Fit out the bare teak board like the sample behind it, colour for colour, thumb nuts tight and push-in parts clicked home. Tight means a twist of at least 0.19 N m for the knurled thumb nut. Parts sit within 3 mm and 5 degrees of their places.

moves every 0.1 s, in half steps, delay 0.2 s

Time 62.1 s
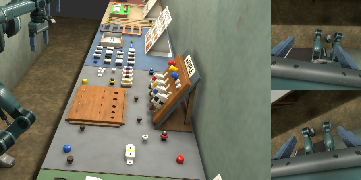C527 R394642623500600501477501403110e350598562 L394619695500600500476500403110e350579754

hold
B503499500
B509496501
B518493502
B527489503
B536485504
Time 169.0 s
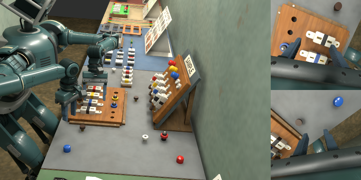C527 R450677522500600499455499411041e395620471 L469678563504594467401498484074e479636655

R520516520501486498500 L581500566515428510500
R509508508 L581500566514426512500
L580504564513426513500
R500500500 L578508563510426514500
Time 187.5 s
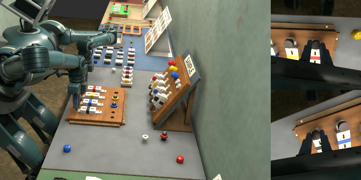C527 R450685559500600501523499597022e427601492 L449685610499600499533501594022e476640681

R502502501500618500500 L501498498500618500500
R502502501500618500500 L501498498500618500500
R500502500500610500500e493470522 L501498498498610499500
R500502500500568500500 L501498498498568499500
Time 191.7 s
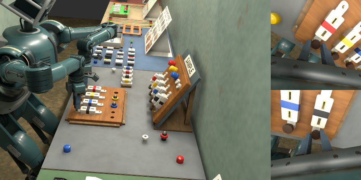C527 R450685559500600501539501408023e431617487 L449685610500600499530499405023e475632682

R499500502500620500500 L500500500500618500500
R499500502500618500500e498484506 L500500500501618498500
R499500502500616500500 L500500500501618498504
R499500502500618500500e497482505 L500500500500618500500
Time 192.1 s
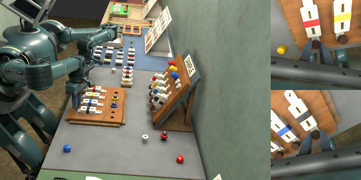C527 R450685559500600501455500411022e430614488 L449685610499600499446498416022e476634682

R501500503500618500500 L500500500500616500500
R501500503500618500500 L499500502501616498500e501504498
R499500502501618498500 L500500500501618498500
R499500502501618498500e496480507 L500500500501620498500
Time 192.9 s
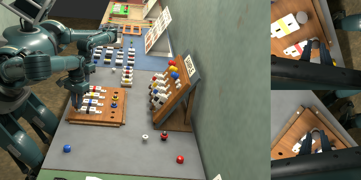C527 R450686559500600501423499564022e429607490 L449685610499600499429500571022e476638681

R499500502500616500500e497478512 L500500500500618500500e500502500
R499500502500616500500 L500500500500618500500
R499502502500618500500 L500500500500618500500
R499502502500618500500e495474516 L500500500500618500500
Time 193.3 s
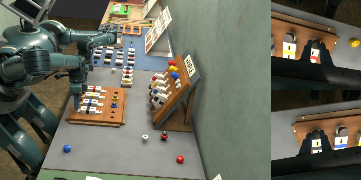C527 R450686559500600501501499600022e428603492 L449685610499600499511501599022e476640681

R499502502500618500500 L500500500500616500500
R499502502500618500500 L500500500500618500500
R499502502500618500500 L500500500500618500500e500500500
R499502502500610500500 L500500500500610500500
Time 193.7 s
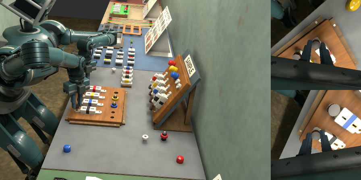C527 R450686559500600501579500561022e427598494 L449685610499600499584501553022e476642681

R501502503500568500500 L500500500500568500500
R501502503500524500500
L500500500500504500500
hold
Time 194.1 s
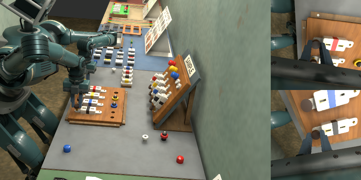C527 R450686559500600500600500492022e426594497 L449685610499600499598501483022e476642680

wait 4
L500502500
hold
hold
R501500503500448500510e502508494 L500504500500450500510
R501500503503398499500 L500504500500400500500
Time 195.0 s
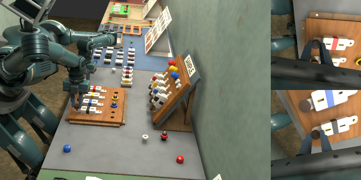C527 R450686559500600500599500490022e426594497 L449685610499600499598501481022e476642680

R500500500502382501500 L500502500501382498500
R498500499500382500500e506522487 L500500500501382498500
R500500500498382499500 L500500500498382499500
R500500500498382499500 L499500502498384499500
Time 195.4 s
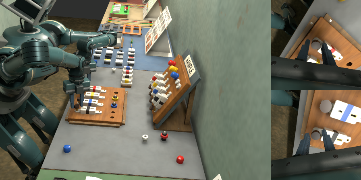C527 R450686559500600501582500557032e426598494 L449685610500600499587501550032e476642680

R500500500500382500500e505520489 L500500500500382500500
R500500500500382500500 L500500500499382502500
R500500500500384500500 L500500500499382502500
R500502500500384500500e503518492 L500502500500382500500e499488502
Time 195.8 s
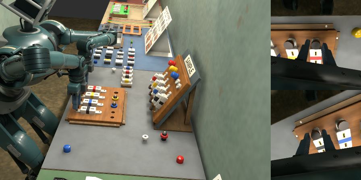C527 R450685559500600501506499600032e428602492 L449685610500600499516501599032e476641681

R500502500500382500500 L500500500500382500500
R500500500500382500500 L500500500500382500500
R500500500500382500500e502516494 L502500501500382500500
R500500500500382500500 L500500500500384500500
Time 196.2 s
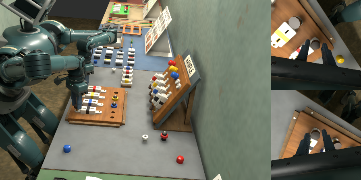C527 R450686559500600501426500567032e429607490 L449685610500600498432501574032e476639681

R500500500500382500500 L500500500500382500500
R500500500500384500500e503514495 L501500498500382500500
R500500500500382500500 L500500500499382502500
R500500500500382500500 L500500500499384502500
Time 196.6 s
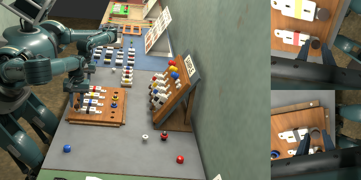C527 R450686559500600501401500484032e429611489 L449685610500600499400500493032e476638681

R500500500499382502500e504512498 L500500500500382500500e499488502
R500500500500384500500 L500500500500382500500
R500500500500382500500e501510498 L500500500500382500500
R500500500500382500500 L500500500500382500500
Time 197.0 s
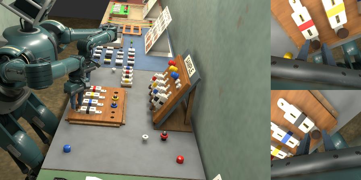C527 R450686559500600501451501413032e430614488 L449685610500600499443499418032e476636681

R500500500500382500500 L500500500500382500500
R500500500500398500483e503508499 L500500500500400500483
R500500500498482499500 L500500500500482500500
R500500500498572499500 L500500500500570500500
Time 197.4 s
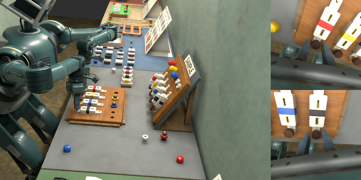C527 R450686559500600501536501407031e430617487 L449685610499600499527499404032e476634681

R499500502500610500500e498486503 L500500500500610500500
R499500502500618500500 L500500500500618500500e501502503
R499500502500620500493 L500500500500618500500
R499500502501620498500 L500500500500618500500
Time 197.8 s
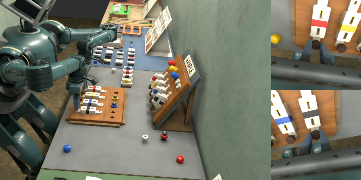C527 R450686559500600500488500401022e430616487 L449685610500600499478499402022e476635681

R499500502501620498500e497486505 L500500500500618500500
R499502502502620501500 L500500500500618500500
R499502502503618499500e495484504 L500500500500618500500
R501502503501618498500 L500500500500618500500
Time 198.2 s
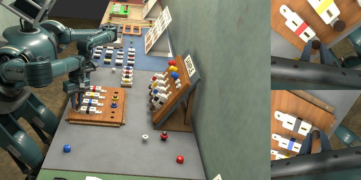C527 R450686559500600500414500448022e430613488 L449685610500600499410499457022e476636681

R501502503500618500500 L500500500500618500500
R501502503501618498500e497484505 L500500500500618500500
R501502503501618498500 L500500500500618500500
R501502503501618498500e496480507 L500500500501618498500e501500498
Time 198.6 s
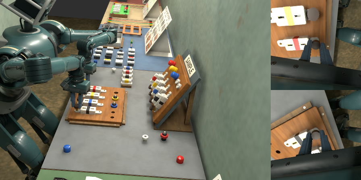C527 R450686559500600500406500535022e429610489 L449685610500600498410500543022e476638681

R501502503501618498500 L500500500501618498500
R501502503501618498500 L500500500500618500500
R501502503501618498500e496478509 L500500500500618500500
R501502503501618498500 L500500500500618500500
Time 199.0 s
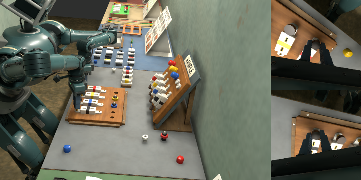C527 R450686559500600500469500595022e428606491 L449685610500600498478501597022e476639681

R501500503500616500500 L500500500500618500500
R501500503502616501500e497476512 L500500500501618498500
R501500503501618498500 L500500500501618498500
R501500503501618498500 L500500500501618498500
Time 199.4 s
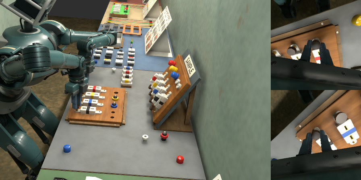C527 R450686559500600500554500584022e428601493 L449685610499600498562502578022e476641681

R501500503502618501500e493476514 L500500500500620500500
R502500501502612501500 L500500500500614500500
R500500500500572500500 L499500502500572500500
hold
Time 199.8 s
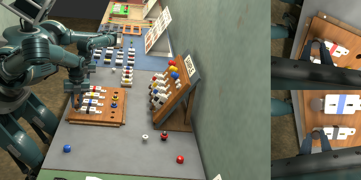C527 R450686559500600501599500512022e426596496 L449685610500600498600500502022e476643681

hold
L500500500500504500504
hold
hold
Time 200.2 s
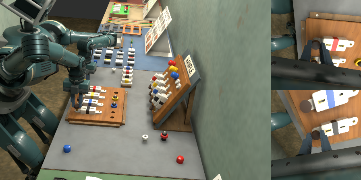C527 R450686559500600501600500492022e426594497 L449685610499600498598500482022e476643681

R500500500500452500510 L500500500503452499510e502488497
R500500500500402500500 L500500500503402499500
R500500500500384500500 L498498499500384500500
R500500500500384500500e504522486 L500500500498384499500
